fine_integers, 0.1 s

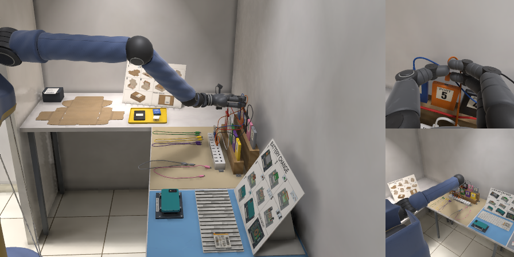R 485 -1268 270, 34 -94 -6, -94 -34 10, 0, tips 0 -12 159, 15 6 158, -15 11 160. Base. Camera -1539 -1181 1012, 91 8 -42, 10 -99 3
48505,-126846,26981,15378,-9766,13544,0,0,-1180,15852,1517,551,15846,-1517,1108,16048,0,0,0

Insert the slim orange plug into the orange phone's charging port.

48573,-126922,26371,14758,-10015,13199,0,0,-522,15434,1517,432,15755,-1517,387,15715,-5,0,-2
